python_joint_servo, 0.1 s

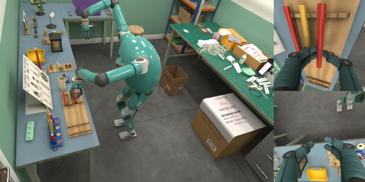R joints 20 131 -3 113 -58 81 117, 359 -429 285, -8 -12 -99, 6 99 -12, 26, tips 0 -22 145, 12 21 146, -12 21 146. L joints 101 43 -93 93 -110 77 -102, 545 125 47, 24 21 -95, -97 0 -24, 10, tips 0 15 145, 12 -12 146, -12 -13 147. Torso joints 436. Base. Camera 605 1335 1260, -33 -66 -67, -94 32 14
right.servo_j([0.348, 2.278, -0.049, 1.966, -1.010, 1.412, 2.036])
right.gripper.move(0.026)
right.move_thumb(0.000, -0.022, 0.145)
right.move_index(0.012, 0.021, 0.146)
right.move_middle(-0.012, 0.021, 0.146)
left.servo_j([1.755, 0.751, -1.622, 1.620, -1.911, 1.343, -1.772])
left.gripper.move(0.010)
left.move_thumb(0.000, 0.015, 0.145)
left.move_index(0.012, -0.012, 0.146)
left.move_middle(-0.012, -0.013, 0.147)
torso.move(0.436)
base.move(0.000, 0.000, 0.000)

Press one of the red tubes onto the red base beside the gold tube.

left.servo_j([1.742, 0.742, -1.624, 1.608, -1.922, 1.331, -1.760])
left.gripper.move(0.000)
left.move_thumb(0.000, -0.001, 0.138)
left.move_index(0.012, -0.001, 0.142)
left.move_middle(-0.012, -0.001, 0.142)
